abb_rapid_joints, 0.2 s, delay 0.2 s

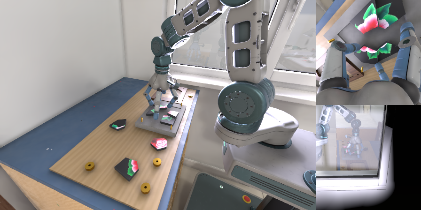R joints -48 64 10 121 4 47 -37, 483 19 49, 2 -5 -100, 95 32 0, 66, tips 0 -43 157, 110 0 149, 0 42 157, -109 0 149. Torso joints 528. Base. Camera 216 545 393, 40 -76 -51, -87 -49 4
MoveAbsJ [-48.4,64.1,10.2,120.9,3.8,47.0,-37.3], vmax, fine, tool0;
g_MoveTo 65.7;
Set_thumb [0.0,-42.6,157.5];
Set_index [109.6,0.0,149.1];
Set_middle [0.0,42.1,157.0];
Set_ring [-109.2,0.0,149.1];
Set_torso [528.1];
Set_base [0.0,0.0,0.0];

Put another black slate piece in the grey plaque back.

MoveAbsJ [-48.4,64.1,10.4,121.0,3.8,46.7,-37.3], vmax, fine, tool0;
g_MoveTo 64.3;
Set_thumb [0.0,-43.7,157.5];
Set_index [109.3,0.0,149.3];
Set_middle [0.0,40.9,156.8];
Set_ring [-109.3,0.0,149.0];
